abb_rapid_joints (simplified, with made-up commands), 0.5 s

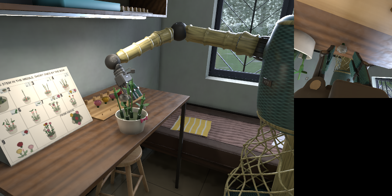R joints 102 41 57 75 -42 -90 56, 772 -284 85, -52 33 -79, -55 -84 1, 56. Torso joints 612. Camera 839 855 493, -11 -93 -34, -99 11 2
MoveAbsJ [102.3,41.3,57.4,75.1,-41.6,-90.4,55.7], v10, fine, tool0;
g_MoveTo 55.8;
Set_torso [612.3];

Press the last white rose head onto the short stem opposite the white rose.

MoveAbsJ [110.8,44.3,52.8,91.8,-58.2,-74.3,68.6], v150, fine, tool0;
